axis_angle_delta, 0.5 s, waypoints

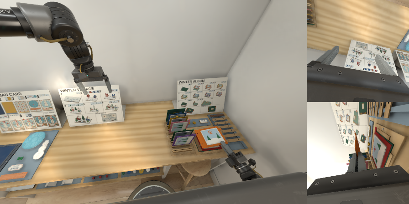R 329 -464 82, 98 19 -2, 1 -14 -99, 4. L 562 220 379, 0 0 -100, 0 100 0, 110. Base. Camera 130 -10 713, 69 -9 -72, -12 -99 0

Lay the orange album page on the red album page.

right position: 0.0 0.0 -0.7; rotation: 0.74 0.06 -0.67 1.2; gripper: 0.0
left position: 0.0 0.0 0.0; rotation: 0.21 -0.98 -0.04 0.1
base: 0.0 0.0 0.0
